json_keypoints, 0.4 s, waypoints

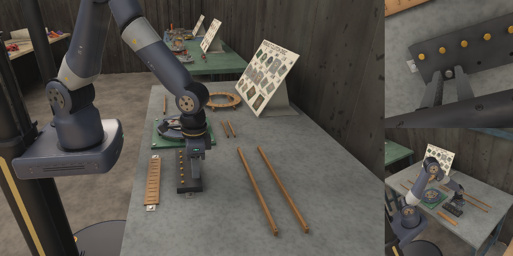R 430 -195 40, 0 0 -100, 1 100 0, 21. Base. Camera 386 -814 498, 6 89 -46, 100 -8 -3
{"arm": {"points": [429.6, -195.1, 160.4, 430.0, -215.6, 40.4, 430.3, -174.4, 40.4]}, "base": [0.0, 0.0, 0.000]}

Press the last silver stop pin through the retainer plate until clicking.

{"arm": {"points": [429.9, -195.8, 160.4, 430.1, -206.2, 40.4, 430.3, -184.2, 40.5]}}
